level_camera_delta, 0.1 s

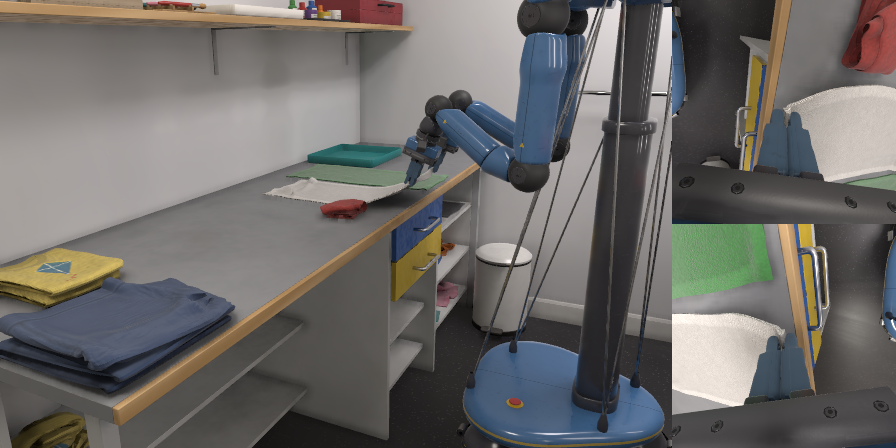R 309 378 1860, -31 94 16, 83 35 -43, 4. L 211 377 1668, -31 94 16, -83 -35 43, 4. Base. Camera 1273, -1 29 96, 100 2 0

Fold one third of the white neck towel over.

R520483490503500506497 L519483490503500506497 B500500500
